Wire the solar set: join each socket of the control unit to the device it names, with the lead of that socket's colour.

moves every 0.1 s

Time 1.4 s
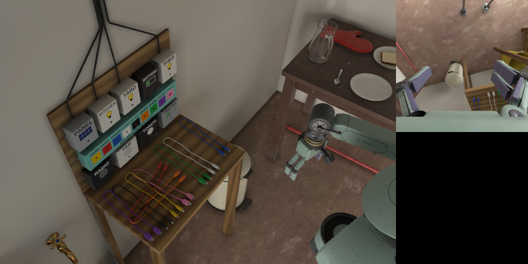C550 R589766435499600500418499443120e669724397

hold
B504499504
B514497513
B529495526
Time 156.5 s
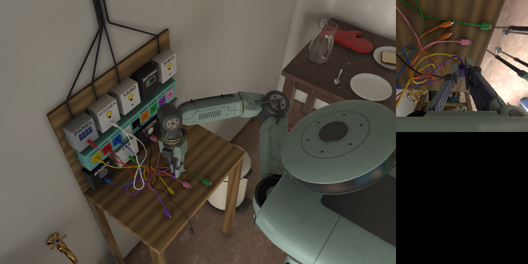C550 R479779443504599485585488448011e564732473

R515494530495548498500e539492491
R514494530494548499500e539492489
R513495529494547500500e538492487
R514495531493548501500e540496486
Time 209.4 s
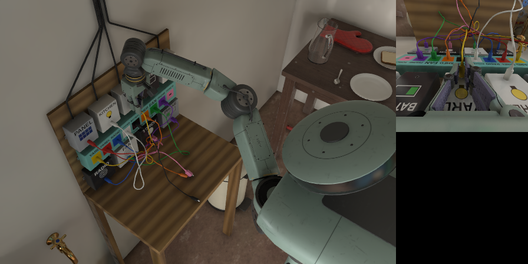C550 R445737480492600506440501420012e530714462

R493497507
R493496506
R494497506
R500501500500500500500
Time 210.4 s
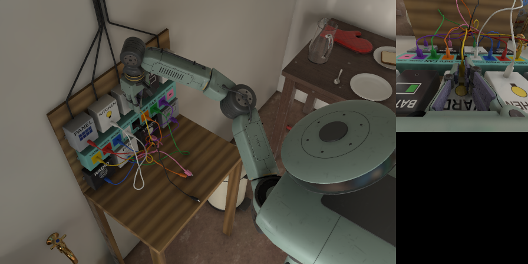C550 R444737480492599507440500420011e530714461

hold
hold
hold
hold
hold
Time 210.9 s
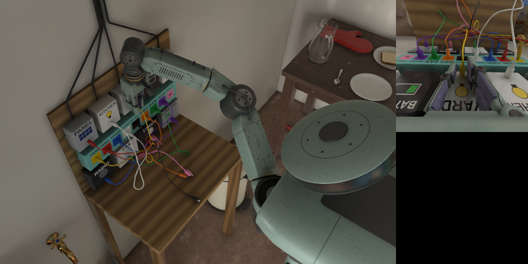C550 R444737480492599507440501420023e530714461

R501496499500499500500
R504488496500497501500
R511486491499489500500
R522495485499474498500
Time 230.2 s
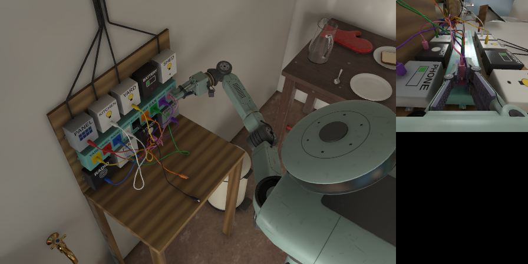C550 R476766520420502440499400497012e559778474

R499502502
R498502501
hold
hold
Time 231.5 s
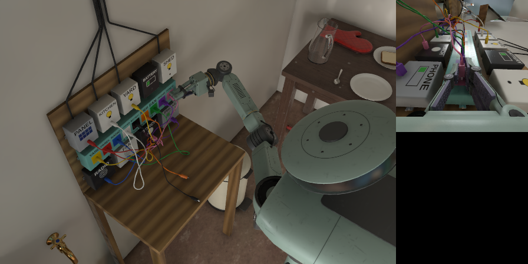C550 R475766520420503440498400497012e559778474

R498500502500501500500
hold
R499500501501501500500
R499499502
R500499503
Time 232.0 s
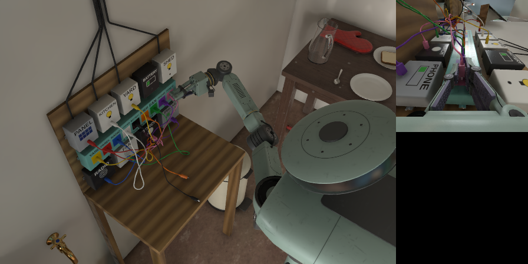C550 R475766520420504441498400497012e559778474

R500499504
R500499504
R501499505
hold
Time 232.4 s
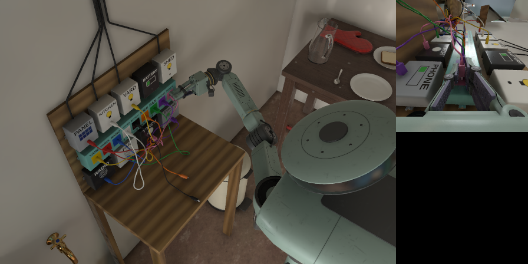C550 R475766520420504440498400496012e558778475

R502500505
R502501506
R502502506
hold
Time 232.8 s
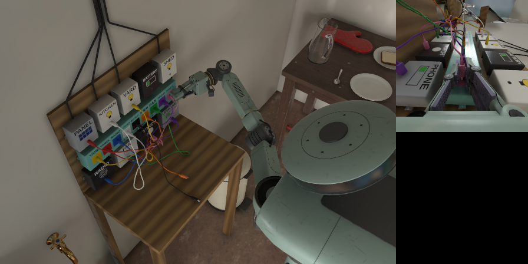C550 R476766520420504439498400496012e558777475

R501502505
R500502504
R500502502
R499501502
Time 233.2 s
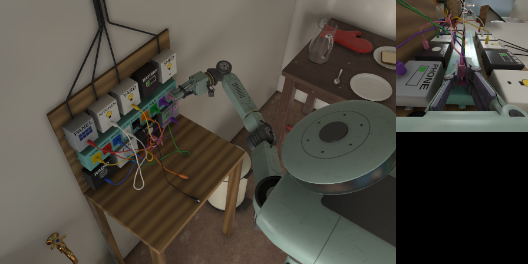C550 R475766520420503440499400496012e559778475

R498501501499501500500
R498501500
R497500500499501500500
hold
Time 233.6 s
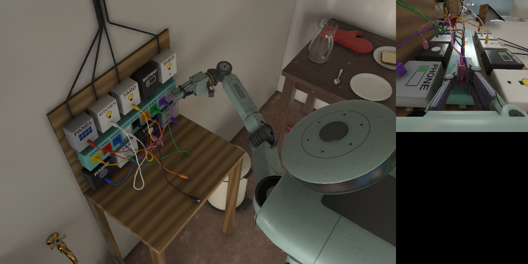C550 R475766520419503441499400497012e559779474

hold
R497501500
R496502499
hold
R495501498
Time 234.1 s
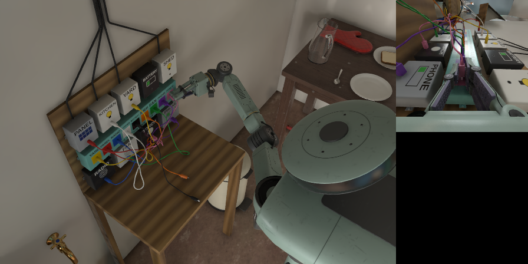C550 R475766520419502441499400497012e560780474

R495502497
R494502497
R494502496
R493501495
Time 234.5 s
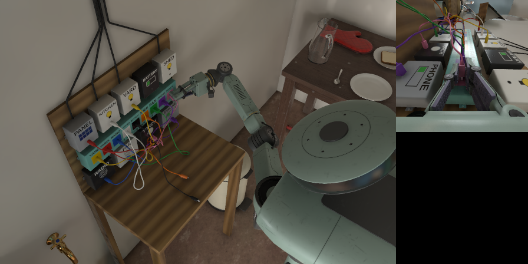C550 R475766520419502442499400498012e560780474

R492501494
R492501495
R493500498500499500500
R494500500500500500500
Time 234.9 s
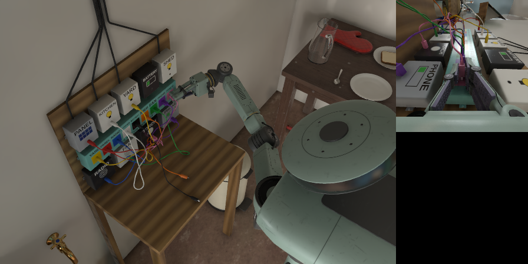C550 R475766520419502442499400498012e561780474

R494500501
R494500501500501500500
R493500502
R493501502
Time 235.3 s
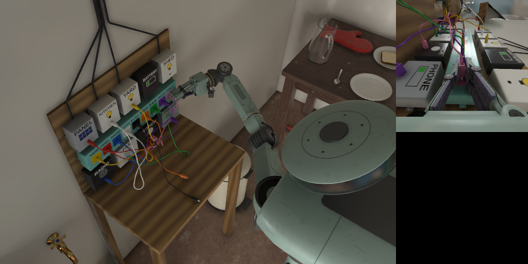C550 R475766520419502442499400498012e560780474

R493501503
R499501501500500500500
hold
hold
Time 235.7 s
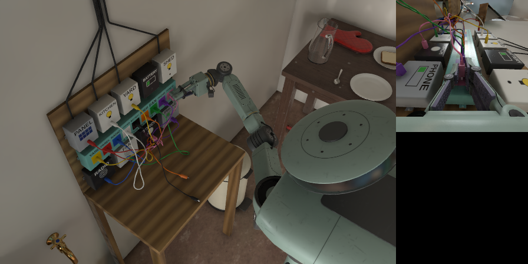C550 R475766520419502441499400498012e560780474

hold
hold
R503501497
R506501495499501499500
R506501495
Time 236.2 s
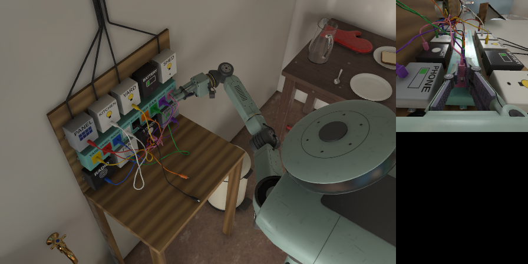C550 R477766519418502442498400498012e562782473

hold
hold
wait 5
R499500500
hold
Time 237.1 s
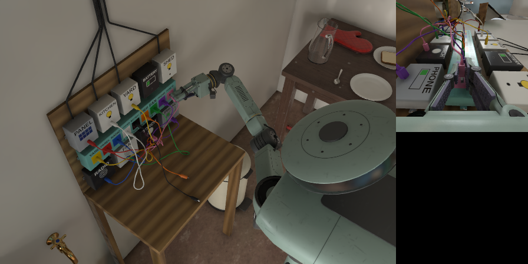C550 R477766518418502442498400499012e563782473

hold
hold
R508500496504503497500
R515501490508505494500
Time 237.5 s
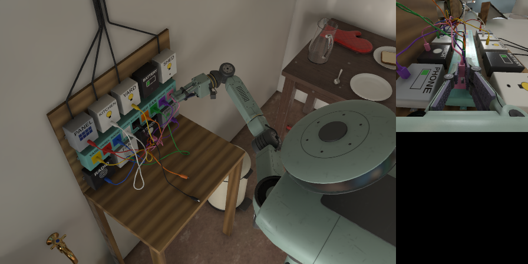C550 R478766518417506444496400495012e564783473

R524504484511505490500
R526509480513504486500e544501489
R524516479518509478500e552494486
R521522479521515470500e556484484
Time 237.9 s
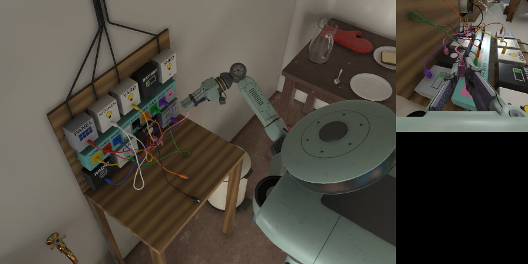C550 R488771510417537458470408476012e583785468

R519525480521520464500e553471485
R517527482517522462500e542459489
R515530483512524460500e529449494
R513532484506525462500e509444502
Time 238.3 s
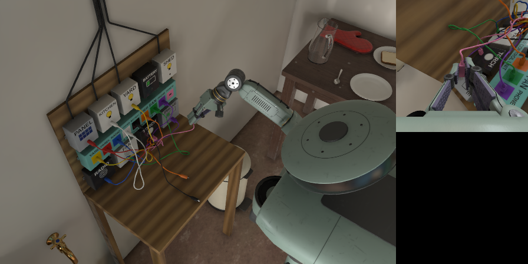C550 R494783502443582494421443477012e601770464

R511535486501528463500e493445508
R509535488498530466500e479451512
R507535489495530470500
R505533490493526475500
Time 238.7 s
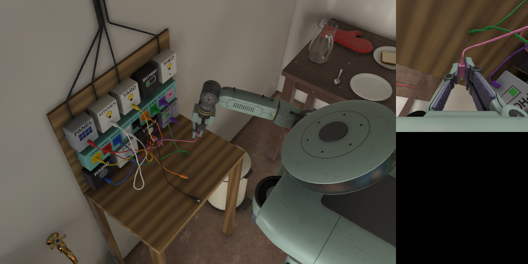C550 R498797497486599506402485515012e594751468

R504529493493519482500
R502526495496512489500
R501522497498506495500
R500518499499502498510e496505502
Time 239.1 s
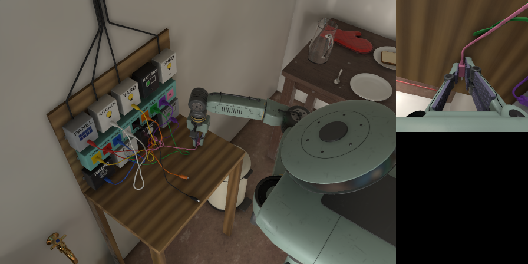C550 R499807496501600501405500530012e585750471

R500511500
hold
hold
hold
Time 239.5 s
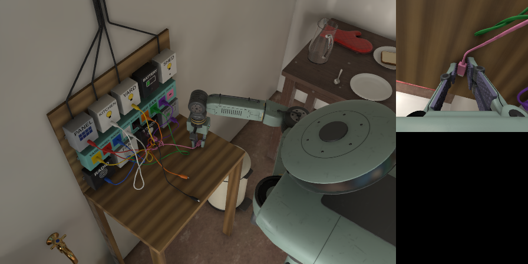C550 R499809496501600501405501530022e585750471

hold
hold
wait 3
R499499498498505501503
R497498496497510502500
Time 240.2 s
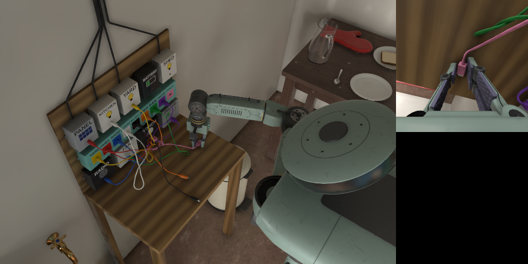C550 R499809496501600501405500530022e585751471

R496497495496512502500
R496497494496510502500
R497498496497506501500
hold
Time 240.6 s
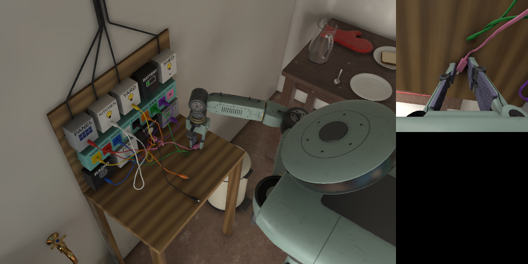C550 R497808493498600496411500545025e585752471

hold
hold
hold
hold
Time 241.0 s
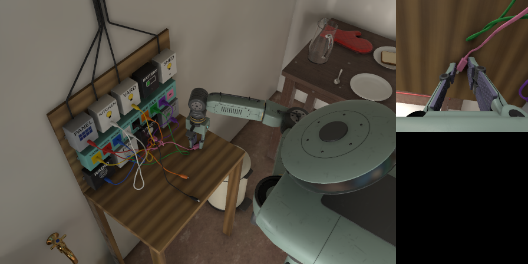C550 R497808493498600495411500545025e585752472

hold
hold
R500500499502507499500
R499500499503515498500e498492500
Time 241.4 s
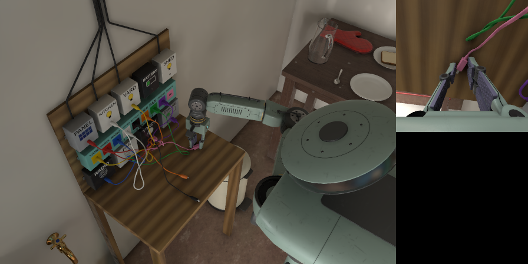C550 R497808493498600496412500548025e585752472

R498500498505524496500
R497500497506529495500
R495501495508526493500
R492501495508521491500
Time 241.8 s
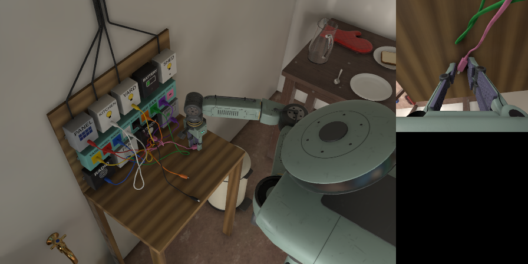C550 R496808492505600504434500575025e581747472

R491501495508515489500e468483506
R492501495507510490500e471483504
R494500497505505494500e481489502
R497500498502502498500e492498501
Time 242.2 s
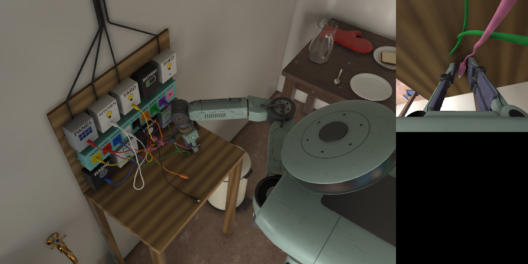C550 R493808490519597512447500585025e571741474

hold
hold
hold
hold
R500501500
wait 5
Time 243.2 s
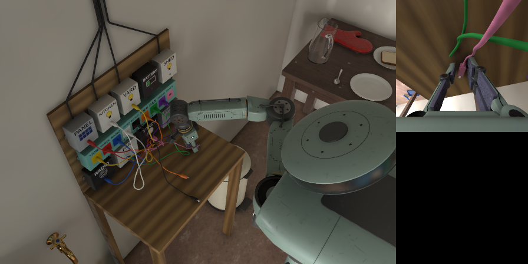C550 R493808490519597512448500585025e570741474

R500501500499506499500
R499501501499512500500
R499501502500516500500
R499501502500516500496
